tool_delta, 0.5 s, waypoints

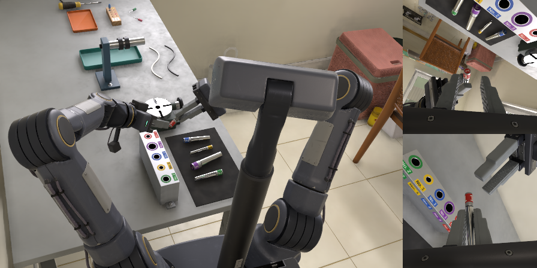R 24 885 967, -80 57 -19, -60 -78 19, 10. L -35 878 924, 67 57 47, -70 27 66, 31. Camera 1120, 7 70 71, 100 -9 0

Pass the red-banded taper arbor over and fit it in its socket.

R500500500500500500490 L498495544500501500500
